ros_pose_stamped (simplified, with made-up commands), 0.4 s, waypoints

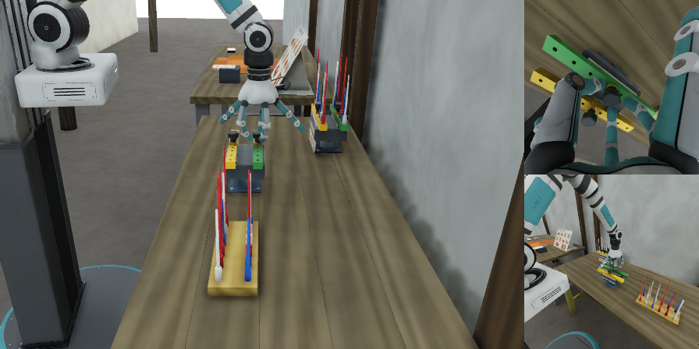R 555 -132 154, 0 0 -100, -41 -91 0, 42, tips 0 -29 147, 113 -37 129, 17 24 146, -17 24 147, -113 -37 129. Base. Camera 361 -1269 561, 16 89 -42, 98 -17 2
pose: {position: {x: 0.5546, y: -0.1321, z: 0.1540}, orientation: {x: 0.978, y: -0.209, z: 0.000, w: 0.001}}
gripper: {position: 0.0421}
thumb: {thumb_x: 0.0000, thumb_y: -0.0289, thumb_z: 0.1466}
index: {index_x: 0.1127, index_y: -0.0365, index_z: 0.1293}
middle: {middle_x: 0.0172, middle_y: 0.0235, middle_z: 0.1464}
ring: {ring_x: -0.0165, ring_y: 0.0239, ring_z: 0.1467}
little: {little_x: -0.1127, little_y: -0.0369, little_z: 0.1292}
base: {forward: 0.0000, left: 0.0000, turn_left: 0.000}

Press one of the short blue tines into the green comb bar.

pose: {position: {x: 0.5546, y: -0.1325, z: 0.2012}, orientation: {x: 0.978, y: -0.209, z: 0.000, w: 0.002}}
thumb: {thumb_x: 0.0000, thumb_y: -0.0292, thumb_z: 0.1463}
index: {index_x: 0.1126, index_y: -0.0366, index_z: 0.1294}
middle: {middle_x: 0.0172, middle_y: 0.0234, middle_z: 0.1465}
ring: {ring_x: -0.0160, ring_y: 0.0245, ring_z: 0.1463}
little: {little_x: -0.1128, little_y: -0.0370, little_z: 0.1295}
